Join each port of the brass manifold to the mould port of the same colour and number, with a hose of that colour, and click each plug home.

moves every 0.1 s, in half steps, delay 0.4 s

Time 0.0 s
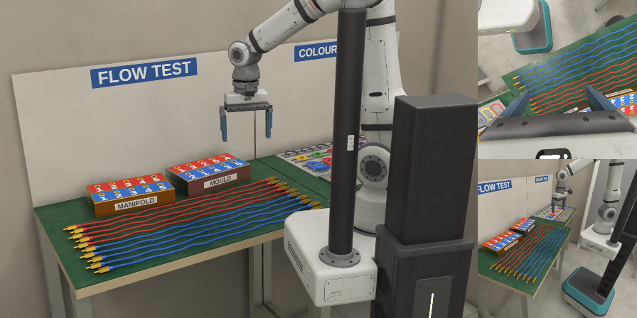C520 R503618606500600500402500482110e570516559

hold
B499500503
B497500512
B495500525
B492500541
R499500498 B490500557
B488500571
R499500498 B487500585
B485499597
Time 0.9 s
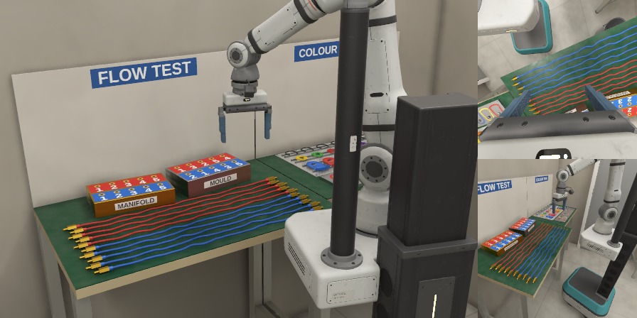C520 R502618603500600500402500480110e570516558

B483499606
R501498498 B483500612
R499500498500498500500 B483500617
B483499617
B484500617
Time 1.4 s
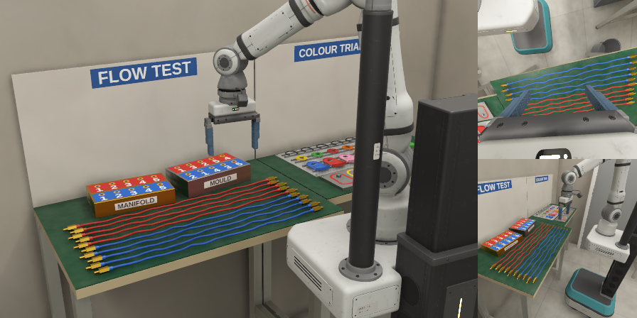C520 R494618579500600500408500462110e569516549

B486500615
B486498607
B486498594
R504498501 B491500582
B492498566
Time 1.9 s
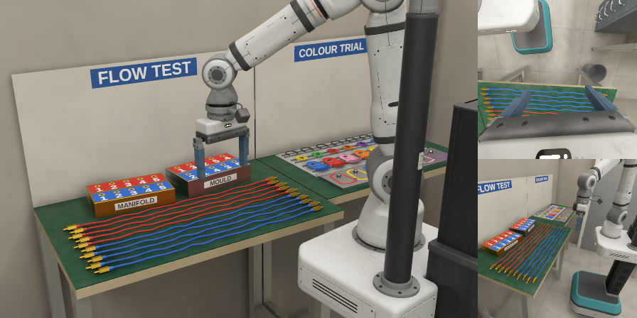C520 R488618542500600500423500437110e569516535

R501500504 B492496548
R505496505 B495498532
R496502501500502500500 B498498522
B502497522
R503498503 B508497530
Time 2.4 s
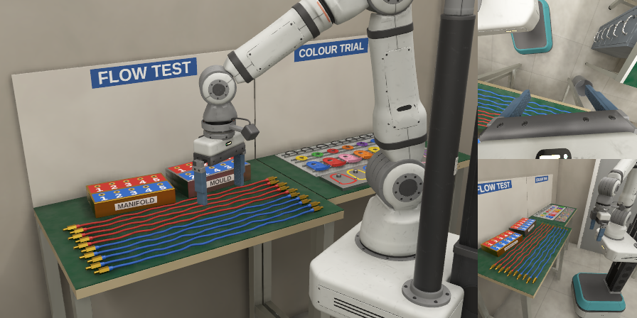C520 R489618515500600500438500421110e570516525

B513498543
B517498557
R502500499 B522499573
R501500498 B526500587
R497502497 B529501600
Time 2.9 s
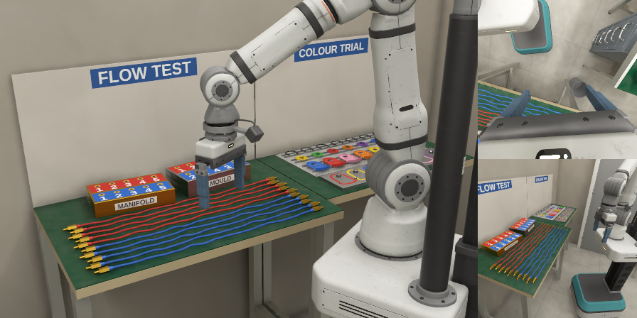C520 R488618511500600500442500419110e569516523

B531502612
R502498499500498500500 B534504621
B536506626
R497502497 B535504626
B536507627
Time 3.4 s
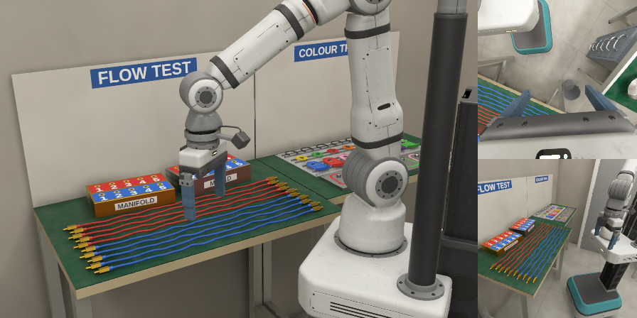C520 R480618499500600500456500410110e559516525

B538512619
B533506605
B528505597
B529510581
R489510487 B524509565
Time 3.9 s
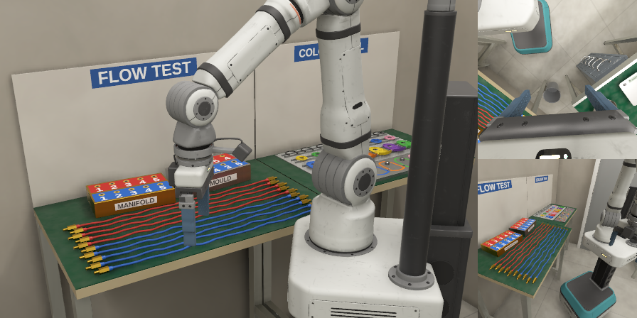C520 R477617471499600500489500401110e543516522

R499500504 B518505552
R506490514 B516509539
R494504492500502500500 B511510522
R495506495 B505508510
R503494511
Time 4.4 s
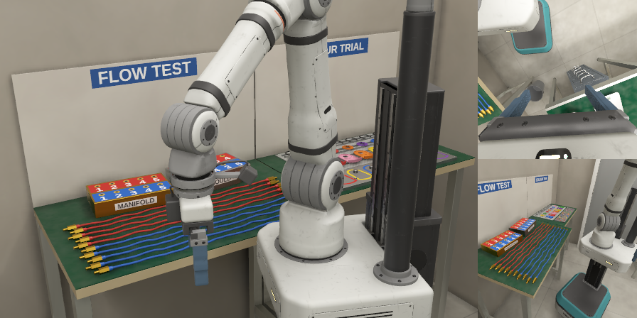C520 R481618448500600501518501402110e529516515

hold
hold
hold
hold
hold
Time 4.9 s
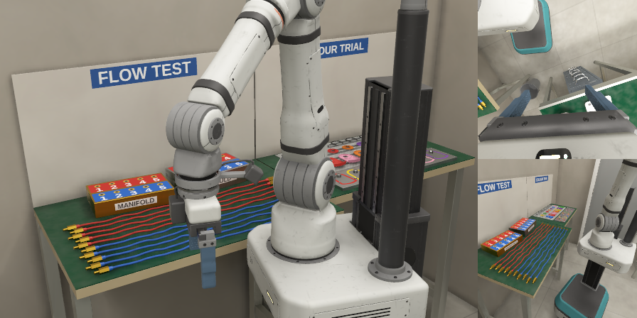C520 R481618444499600500523500403110e525516512

hold
hold
R487506523500502500460 B500500500
R472514550498504499460
R456520577494512498460
R452522593490524497460
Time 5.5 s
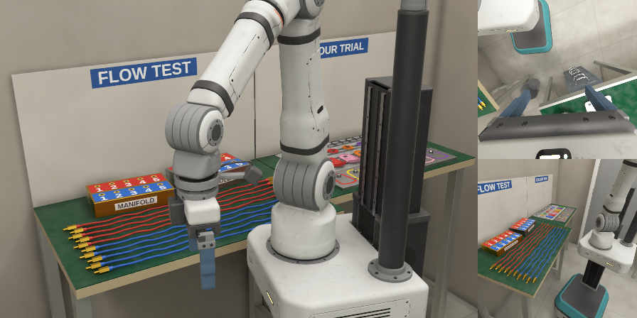C520 R481618444500600500523500403110e525516512

R447526602489536495460
R440528604485548494460
R438528603481556493460
R440526604479558492460
R440526606479560492461
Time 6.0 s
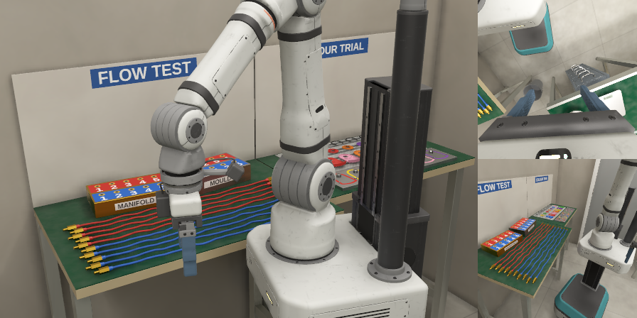C520 R473622458501600496514496401087e526515518

R438528605481560493500
R438528605481560493500
R438528605479560492500
R438528605479560492500
R437528607479560492500
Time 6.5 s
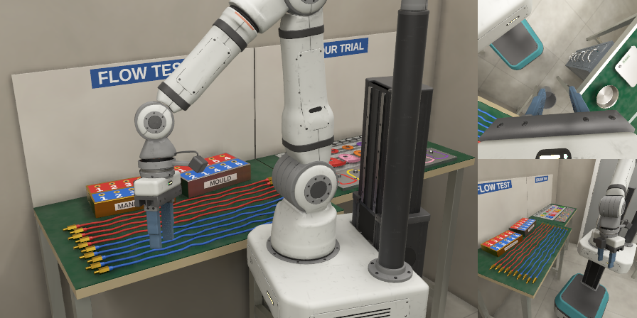C520 R459629485502597478466480408042e526515522

R437528607482560491500
R435528607482560491500
R435528607479560492500
R437530609479560492500
R437530609479560492500
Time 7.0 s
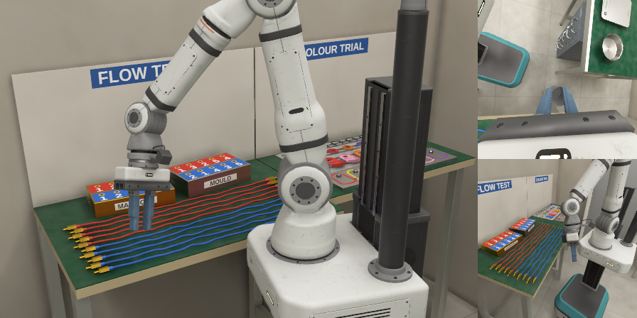C520 R443636512492591460423469444021e512517527

R435528609480560490500
R435528609480562490500
R436528611479562492500
R437528609479560492500
R436528611479560492500
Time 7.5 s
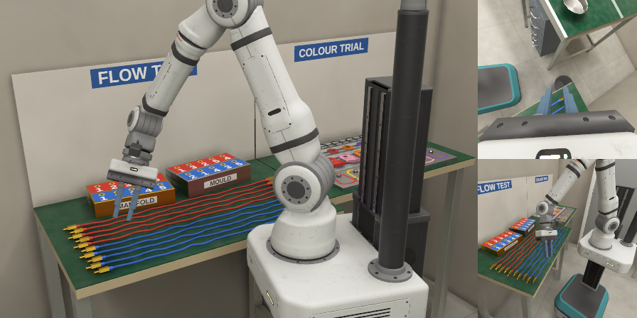C520 R427643540475584452404471497021e495523542

R436530611479560492500
R436532611479560492500
R437532609481554493500
R439536608485546494500
R443538603489534495500
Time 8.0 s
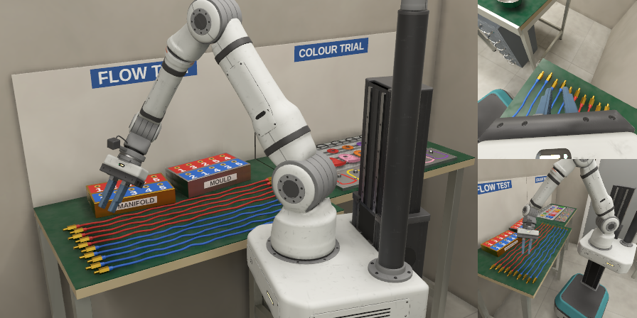C520 R411650569456578455416483552021e484534559

R450540592492522498500
R460536570498512499500
R472530548
R483518522
hold
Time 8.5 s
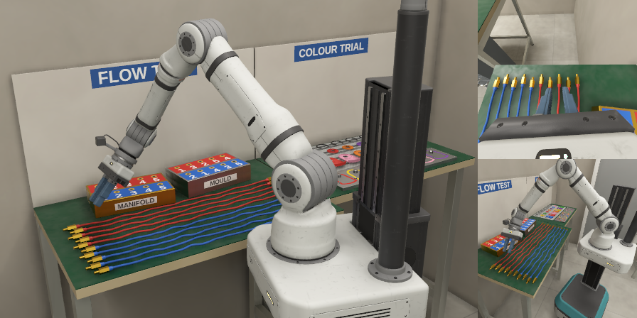C520 R396659597444575465446499584021e476549574

R498500499
R500498500
R498500499
R488508492
R473516484
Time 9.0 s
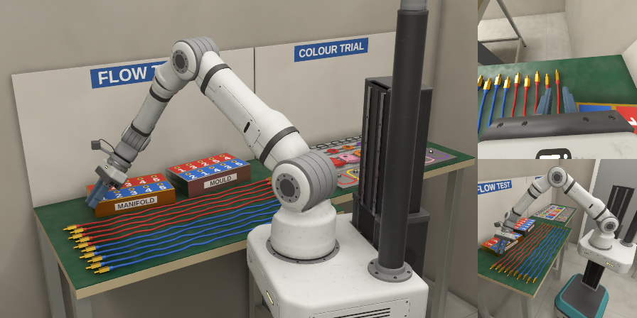C520 R390666608442575467450500587021e472558581

R462524479498502499500
R461526477
R463528477499502502500
R465530478
R477532487
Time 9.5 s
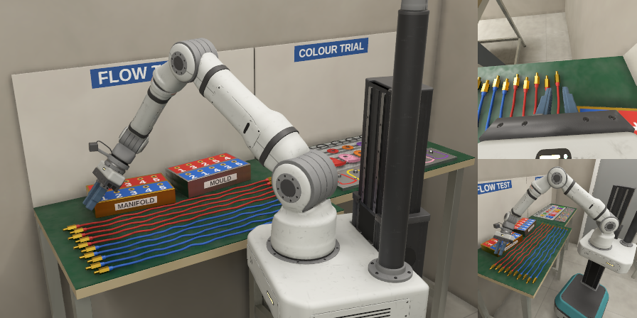C520 R387667607442575467450500587021e470560580

R489532493
R499530498
R500524500
R500514500
hold
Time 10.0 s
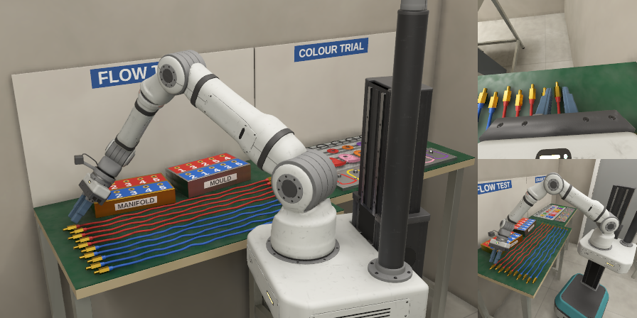C520 R378675602441574467451500587021e463567579

hold
hold
R499498502500500500479
hold
hold
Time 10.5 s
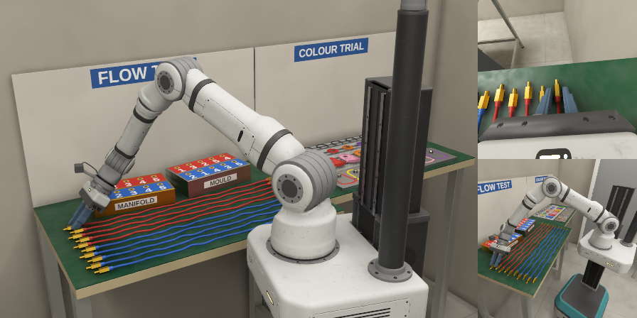C520 R378680601441574467451500587021e462570580

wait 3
R502498501
R508480508
R515460521503500497500
R527440538512496487500
R536432551522494473500
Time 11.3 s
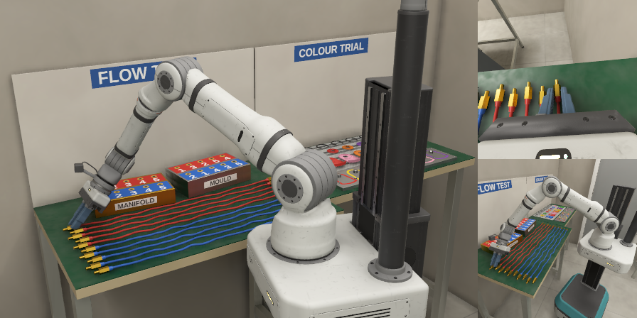C520 R377680601441574467451500587015e462570580

R543438562531492461500
R549454570537490454500
R550468574540488451500
R552476576541488449500
R552480574541490447500
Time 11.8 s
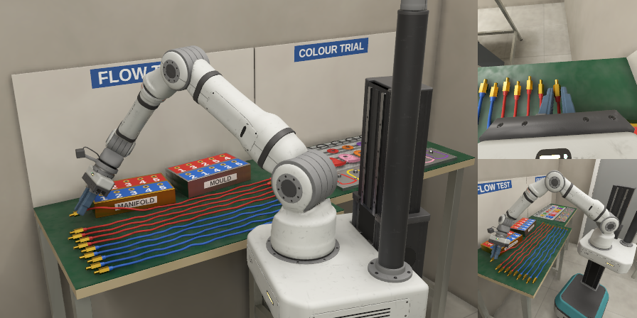C520 R383669608449582472449498586015e467562579

R552482574541490447500
R550482576543490450500
R550482574543488450500
R551484572541488449500
R553488573541490449500
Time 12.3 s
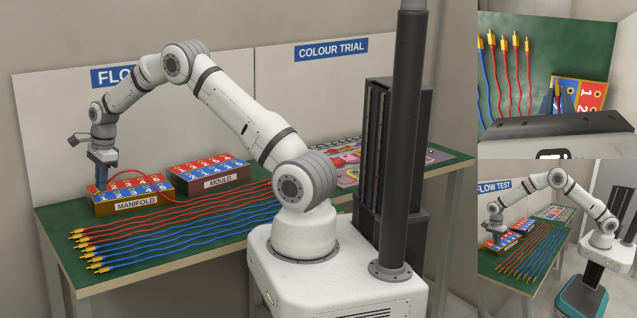C520 R396660627491600501439493579015e466560575

R554492575541490449500
R557496578538490452500
R563508580527492468500
R566518578515496483500
R557520563504498493500
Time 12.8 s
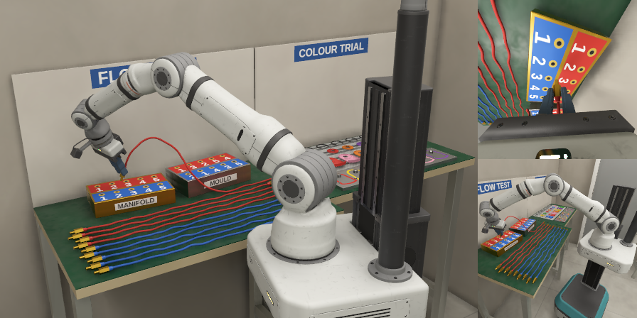C520 R410655647532587538430495571015e460568575

R540520544
R521512522
hold
hold
R500500500
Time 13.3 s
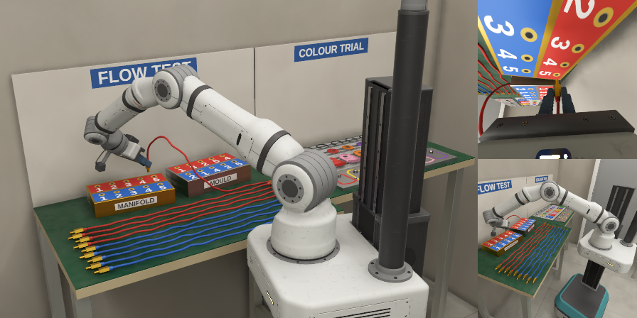C520 R425657666549567555425500567015e460576582

hold
R500502500
R499510498503500497500
R499520498505500495500
R499520498505500497500
R500512500
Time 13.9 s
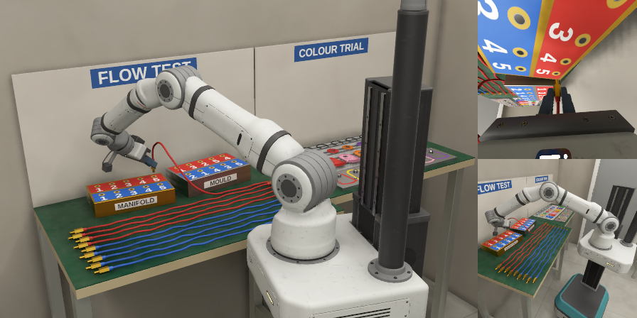C520 R428659669549567555425500566015e461576584

R500510500
R500514500
R500518500
R502524501498500501500
R501528502495500503500
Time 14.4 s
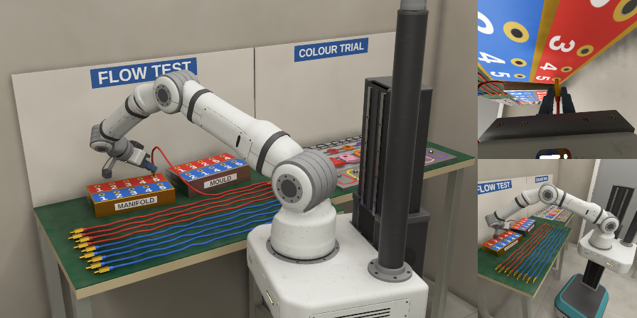C520 R427662669550565557425499566015e460579584

R501530502
R502536501
R502540501495498503500
R501540502
R503536503
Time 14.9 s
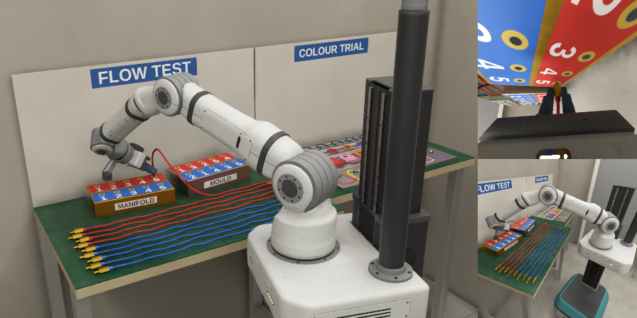C520 R427664669550565557425499567015e459581584

R503536503493500502500
R502534501
R502516501496500501500
R500498500498500499500
R500494500
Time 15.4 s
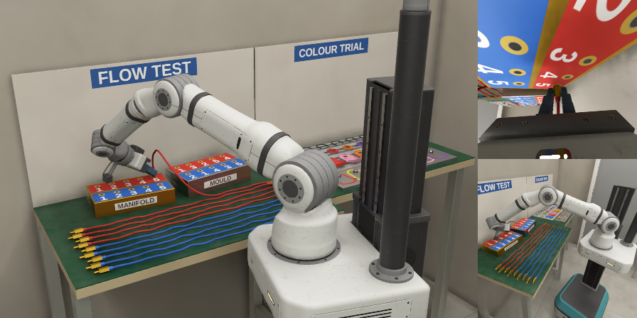C520 R427666669550564558425498566015e459582584

hold
hold
R500494500500500500510
R500494500500500500507
hold
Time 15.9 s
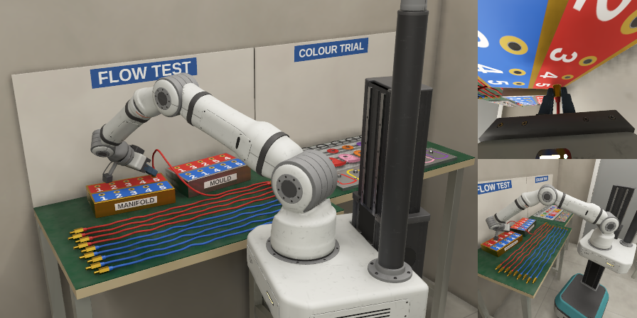C520 R427666669550565557425499566015e459581584

hold
R501502498
R499500496
R488496484
R472490467
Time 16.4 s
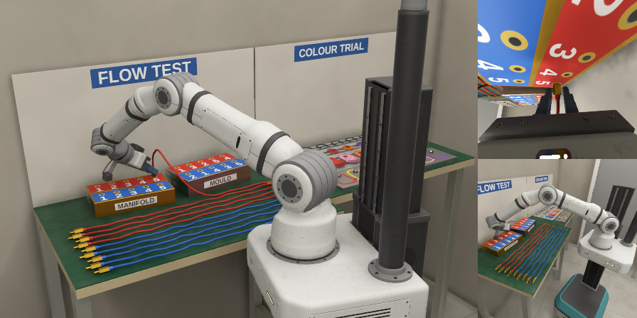C520 R427665669550565557425499566022e459580584

R456482442499498498500
R446474419497496497500
R464468403490488491500
R508464396480476482500
R548464399470464475500
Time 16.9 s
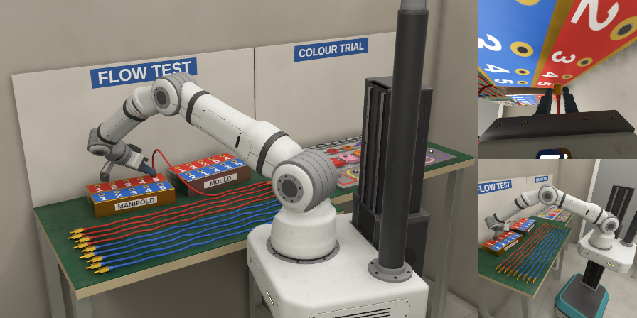C520 R425664666550565557425499566022e458580582

R569466409464456472500
R577468417461452469500
R582470421460450466500
R587470426460450466500
R593470434460452466500
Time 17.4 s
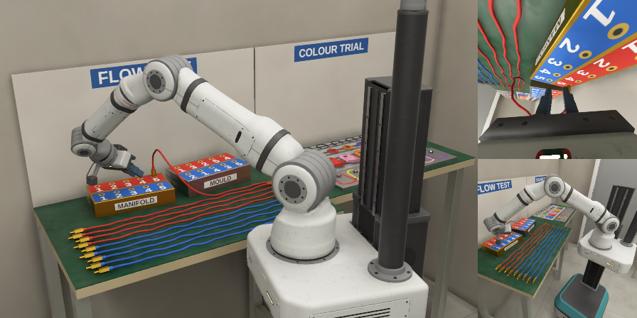C520 R421656642548567557416517552022e458564569

R600472446458452466500
R606476461458452466500
R609480480460452466500
R612484502460452466500
R610490524460450466500
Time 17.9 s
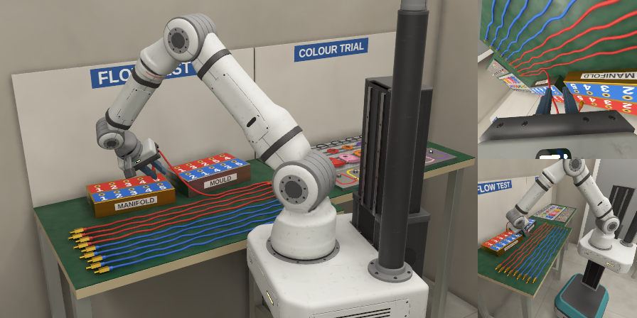C520 R443648621544573553414551500022e474541557

R606498544460450466500
R598504558460452466500
R589510568461452467500
R583516575461450467500
R578524579461450467500
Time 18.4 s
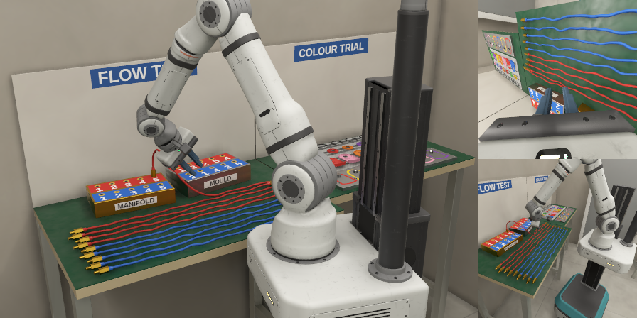C520 R471644618545577545445563446022e492528555

R572528584461450467500
R565532588461450467500
R560536591461450467500
R555542594463452469500
R552546597468458473500
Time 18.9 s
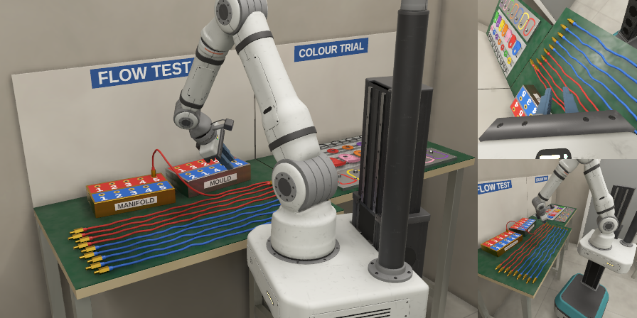C520 R494647635550578537494546411022e500530566

R548548596477468479500
R541544584487480488500
R532534565495490495500
R520520541
R507508519
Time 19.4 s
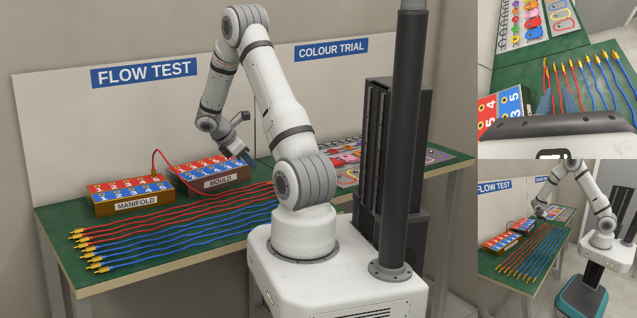C520 R510657659557576533541508409022e502542586

R500502506
hold
hold
R498500499
hold
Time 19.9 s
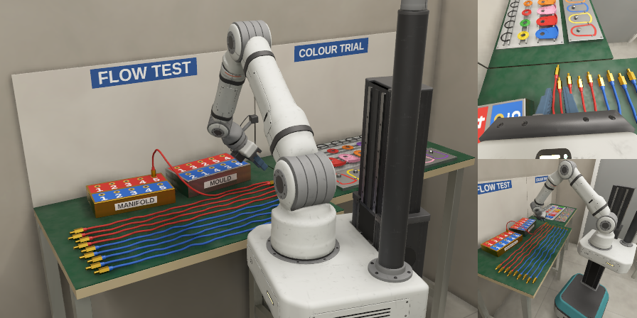C520 R518664673558574533550500413022e505551596

R498500499
R498500499
hold
hold
hold
R516508509500506500500
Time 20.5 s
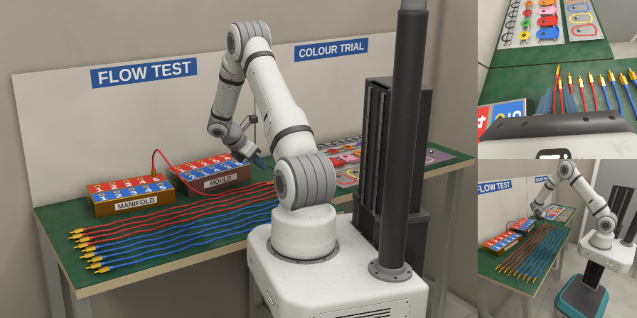C520 R518664673558574533550500413022e504551596

R533516517500512500500
R545524525498516499500
R549526526498518499500
R549528526500520500500
R547526525500520500500
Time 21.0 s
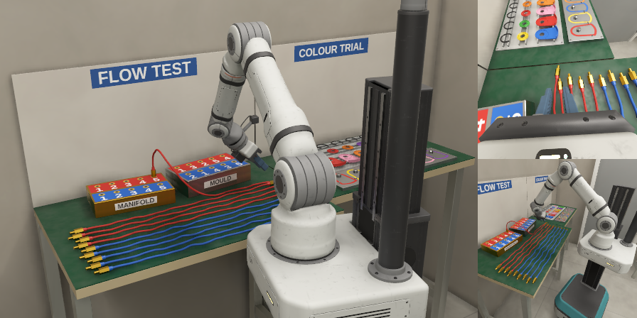C520 R519665674559574532547500412022e505552597

R538528521500514500500
R529530514500508500500
R516530509
R507526504
R498514506
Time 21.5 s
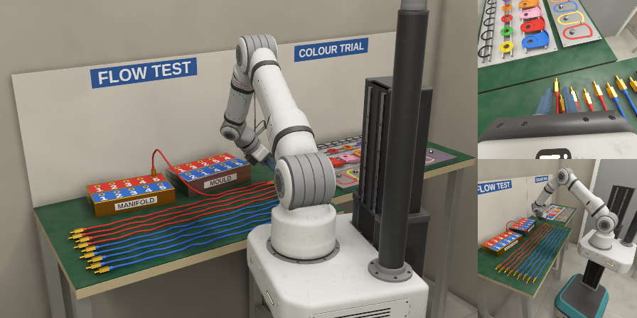C520 R532672681563575521532499405022e510561606

R495504511
R494500515
R494502515
R495508511
R499514504
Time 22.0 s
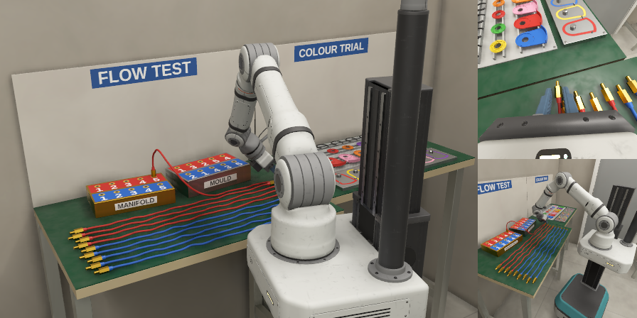C520 R535678683564575519530499405022e511567610

hold
hold
R500500500
hold
hold
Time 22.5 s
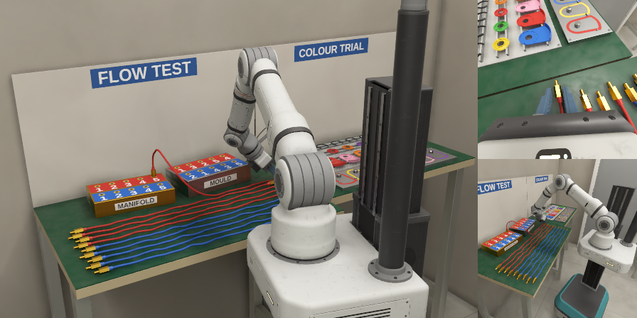C520 R534680685564575519530499405022e511570611

hold
hold
R502500501
hold
hold
hold
R498500499
R496500499
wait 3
R500500500500500500479
hold
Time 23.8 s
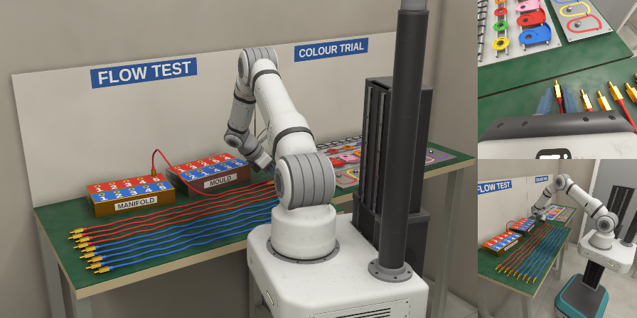C520 R534680685564575520530499405022e511570611

hold
hold
hold
hold
R500496500
R497478503501500502500
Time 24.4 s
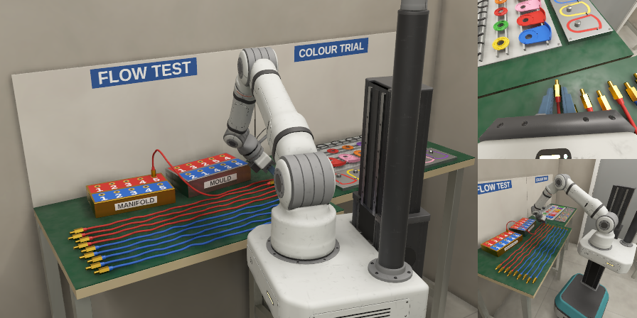C520 R533680685564574520530500405015e511570611

R493458509500502508500
R492446512496508528500
R492444514493514548500
R490446520490516559500
R487452523486518560500
R484460529484520560500
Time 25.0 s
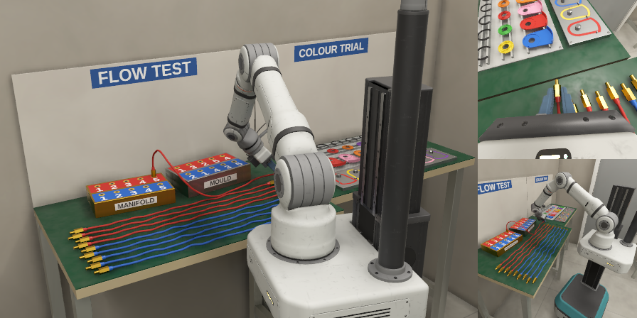C520 R533674686561577519529501404015e511567610

R479464532484520560500
R476468533484522560500
R475472532482524557500
R472478528482526557500
R468480525482526557500
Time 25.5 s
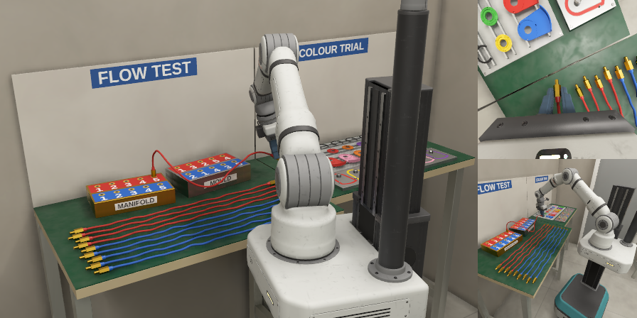C520 R529662692516599503512501401015e524561608

R467482522483528555500
R462484519482530551500
R439484512477528537500
R413484507474520520500
R388492498474510503500
